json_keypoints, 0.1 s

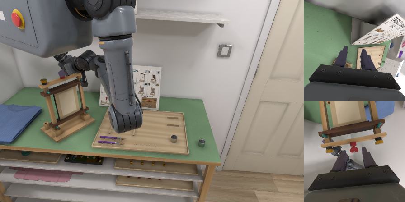R 188 196 1177, 5 86 -51, -100 7 1, 46. L 425 414 1034, 45 -38 -81, 30 -78 54, 41. Base. Camera -376 -624 1593, 74 43 -52, 52 -85 5
{"right": {"points": [181.7, 92.6, 1238.8, 221.3, 193.3, 1177.2, 155.1, 197.8, 1177.7]}, "left": {"points": [371.4, 459.9, 1130.8, 434.5, 390.1, 1050.4, 415.8, 438.2, 1017.3]}, "base": [0.0, 0.0, 0.000]}

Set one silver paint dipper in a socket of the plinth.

{"right": {"points": [181.9, 86.2, 1242.8, 221.3, 187.0, 1181.2, 155.1, 191.4, 1181.7]}, "left": {"points": [371.3, 460.2, 1130.9, 434.5, 390.5, 1050.4, 415.8, 438.6, 1017.3]}, "base": [0.1, -0.2, 0.000]}
